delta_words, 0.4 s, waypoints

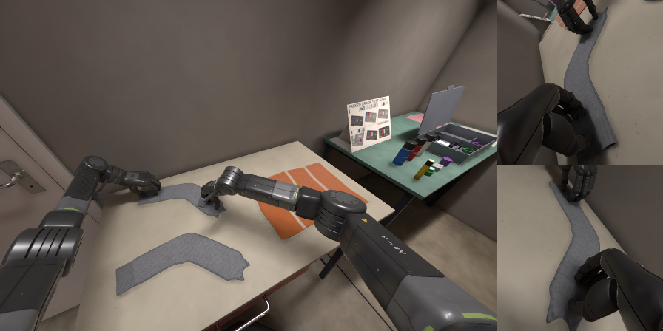R -149 551 431, -2 100 2, -77 -3 64, 31, tips 14 23 125, 21 69 126, 4 69 126, -12 70 122, -28 72 109. L -429 551 487, 1 98 19, -95 6 -31, 28, tips 14 -25 124, 21 -68 126, 4 -68 125, -12 -68 122, -27 -71 109. Base. Camera 713, 0 63 78, 100 0 0

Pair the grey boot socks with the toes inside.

R left 5 down 4 away 4 tipaway 0 close 17t501509500i500490500m500492500r500492500l500492500 L right 7 down 6 away 1 tipaway 0 close 15t501493500i500510500m500508500r500508500l500508500 B500500500
